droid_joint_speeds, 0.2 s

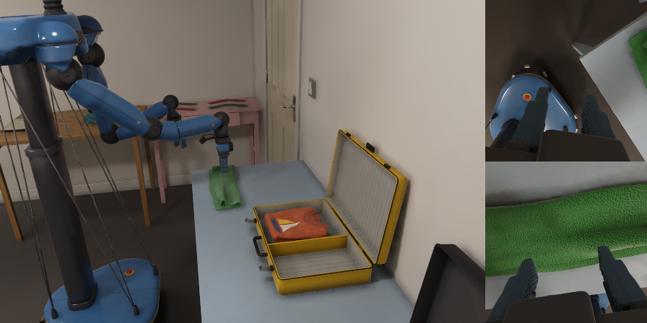R joints -24 41 51 0 -92 24, 611 24 107, 0 0 -100, 1 -100 0, 69. L joints 2 -2 122 -6 -114 41, 419 246 152, 10 10 -99, 71 -70 0, 39. Torso joints 727. Base. Camera 476 -1586 831, 13 91 -40, 99 -15 -4

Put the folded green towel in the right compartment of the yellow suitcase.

[0.00, 0.00, 0.00, 0.00, 0.00, 0.00, 0.27, 0.00, 0.00, 0.00, 0.00, 0.00, 0.00, 0.59, -0.088, 0.000, 0.000, 0.00]
